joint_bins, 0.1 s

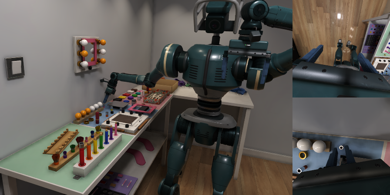R joints -47 35 89 54 59 -71 -30, -99 -792 57, 19 -32 -93, -88 -47 -1, 24. L joints 133 43 -102 107 -55 98 -117, 379 173 438, 0 0 -100, 0 -100 0, 110. Torso joints 456. Base. Camera 1166 226 556, -85 -45 -27, -48 88 5

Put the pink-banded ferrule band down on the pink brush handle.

128 128 128 128 128 128 128 56 128 128 128 128 128 128 128 255 128 128 128 128
